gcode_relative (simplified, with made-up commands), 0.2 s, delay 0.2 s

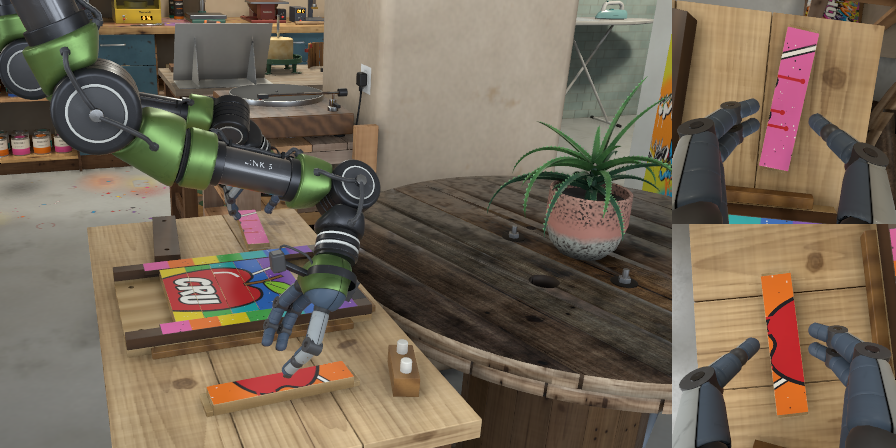R 416 -315 844, -48 4 -87, 1 100 3, 52, tips 0 -35 145, 12 34 147, -12 34 146. L 517 252 844, -4 39 -92, 100 2 -3, 53, tips 0 36 146, 12 -34 147, -12 -34 147. Base. Camera 172 -1131 1356, 34 87 -36, 94 -35 3

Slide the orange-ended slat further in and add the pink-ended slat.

T1 G91 G1 X-0.4 Y0.5 Z-15.5 A0.3 B-4.3 C0.6 S52.4
T2 G91 G1 X-0.4 Y-0.1 Z0.2 A0.0 B0.0 C0.0 S52.3
